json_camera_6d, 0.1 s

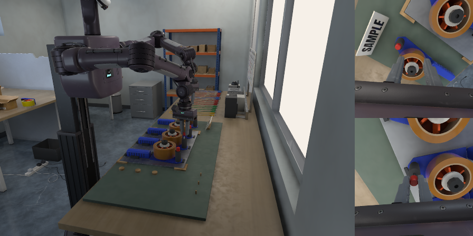R 36 70 1160, 1 95 32, -89 -14 44, 15. L 69 -94 1424, 1 95 32, -96 9 -25, 36. Base. Camera 551, -1 -95 -32
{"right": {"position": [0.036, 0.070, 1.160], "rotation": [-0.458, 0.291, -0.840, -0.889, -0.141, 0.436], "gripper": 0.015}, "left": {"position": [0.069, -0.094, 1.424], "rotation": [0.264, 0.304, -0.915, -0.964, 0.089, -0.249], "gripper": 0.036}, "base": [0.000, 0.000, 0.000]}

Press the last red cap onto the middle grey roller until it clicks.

{"right": {"position": [0.035, 0.075, 1.161], "rotation": [-0.458, 0.291, -0.840, -0.889, -0.141, 0.436], "gripper": 0.000}, "left": {"position": [0.069, -0.093, 1.424], "rotation": [0.264, 0.305, -0.915, -0.964, 0.089, -0.249], "gripper": 0.036}, "base": [0.000, 0.000, 0.000]}
